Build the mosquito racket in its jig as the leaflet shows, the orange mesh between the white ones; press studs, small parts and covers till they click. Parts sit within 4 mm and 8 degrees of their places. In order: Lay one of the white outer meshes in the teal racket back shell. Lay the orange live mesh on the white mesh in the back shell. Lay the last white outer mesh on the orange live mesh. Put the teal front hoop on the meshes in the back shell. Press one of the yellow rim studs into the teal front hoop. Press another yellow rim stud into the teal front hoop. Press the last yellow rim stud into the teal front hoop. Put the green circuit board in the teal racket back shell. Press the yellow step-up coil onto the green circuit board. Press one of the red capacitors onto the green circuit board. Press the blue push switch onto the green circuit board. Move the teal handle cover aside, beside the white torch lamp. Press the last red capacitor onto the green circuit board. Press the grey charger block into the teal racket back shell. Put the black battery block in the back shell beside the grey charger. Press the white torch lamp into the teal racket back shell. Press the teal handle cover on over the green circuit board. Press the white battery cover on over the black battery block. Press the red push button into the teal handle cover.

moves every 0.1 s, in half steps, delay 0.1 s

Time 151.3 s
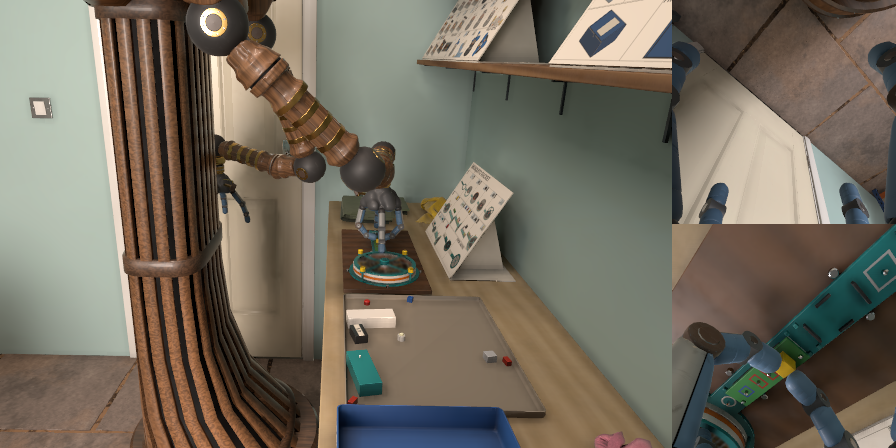C518 R539639652500600495600500498015t500482662i640500662m500517663r362500664e517559555 L390647729500600500499500400195t500610679i610500679m500390679r390500679e480584678

Rt500498500m500502500
R498490500r501500501
R498474498
R502458484500496500500i502500499r498500498
R510448461500488500500i504500497r495500496e518488462
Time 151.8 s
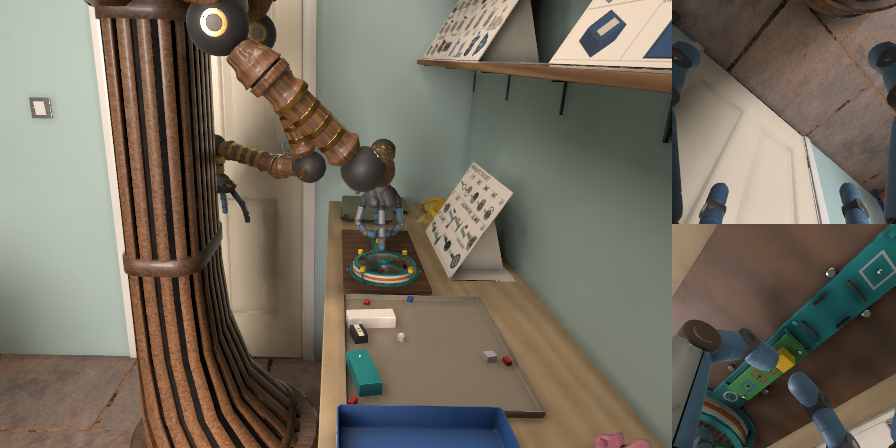C518 R539636652500600495600500498021t500479663i640500662m500520663r362500665e517559554 L390647729500600500499500400195t500610679i610500679m500390679r390500679e480584678

R520456434500480500500t500498500i504500497m500503500r494500495e521488438
R526474412500476500500i503500497r495500496e513494419
R529490401500472502500m500502500r495500495e506496412
R532498397500472502500e502494412
R532500399500472502500r497500497e500490411
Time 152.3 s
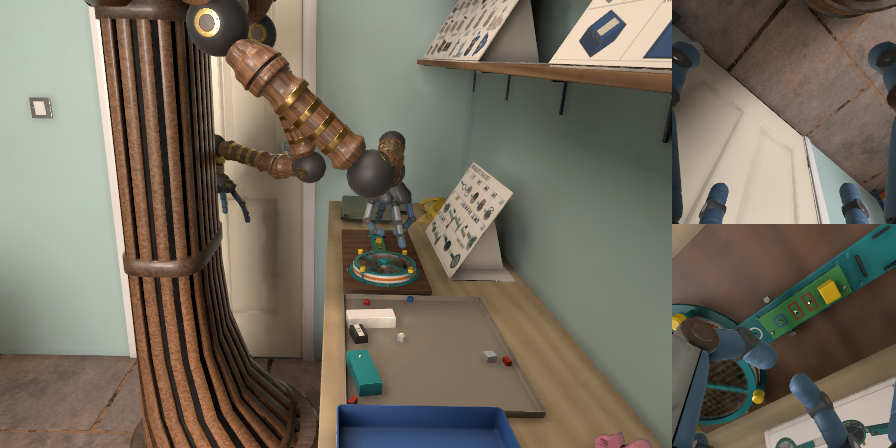C518 R545628632502600496598499520025t500478663i642500661m500522663r358500661e520558536 L390647728500600500499500400195t500610679i610500679m500390679r390500679e480584678

R532500399500472502500i503500497r497500497e500486413
R532500399498472502500i503500497r497500497e498482415
R530500397498472502500e495478417
R530498399500472502500i503500497r497500497e493476419
R532498399500472502500i503500497r497500497e491474420
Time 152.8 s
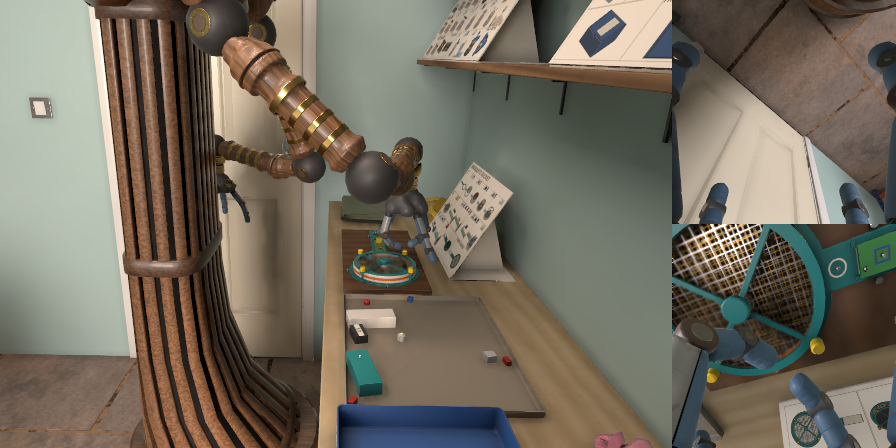C518 R554628604502600497589499546025t500478663i640500663m500522663r361500663e519554511 L390647729500600500499500400195t500610679i610500679m500390679r390500679e479584678

R530500399500472502500i503500497r497500497e489472422
R532498399500472500500i503500497e488468426
R532498399500472500500e486466428
R530498399500472502500e485466434
R529498401500472502500i506500495r494500495e483466438
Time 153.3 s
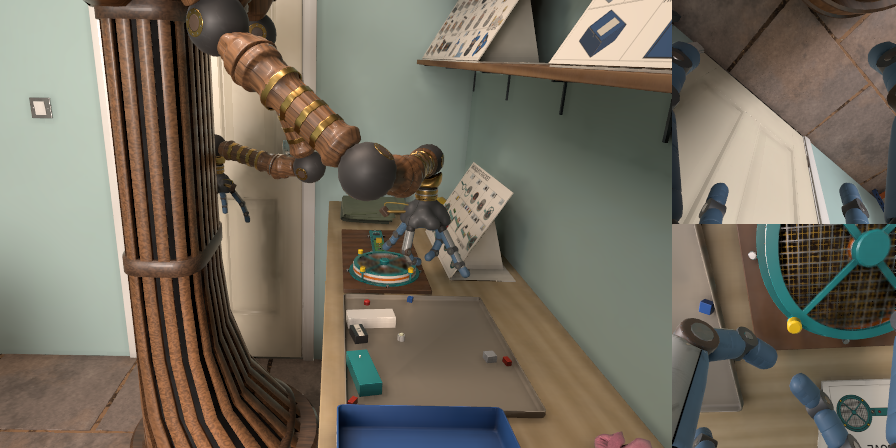C518 R563628577502600498573499568025t500478663i637500665m500522663r363500665e515546488 L390647728500600500499500400195t500610679i610500679m500390679r390500679e479584678

R531498401500472500500i506500495e483464440
R531498401500472500500e482464444
R531498401500472502500i505500496r495500496e482464448
R531498401500472502500i505500496r495500496e483464454
R529498401500472500500i505500496r495500496e483466456
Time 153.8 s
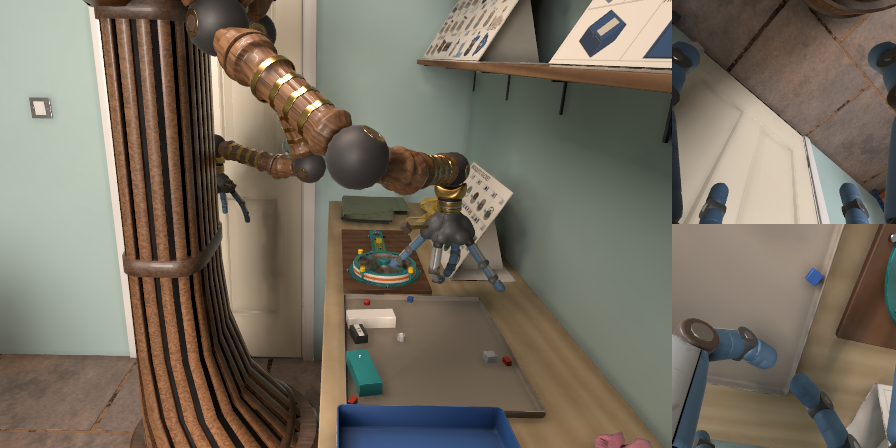C518 R572628550502600499551500586025t500478663i641500662m500522663r359500662e510536471 L390647728500600500499500400195t500610679i610500679m500390679r390500679e479584678

R529498401500472500500i504500496r496500496e482468460
R531498401500472500500i503500497e486468466
R531498401500474502500
R529498401500474502500
R529498403500472500500
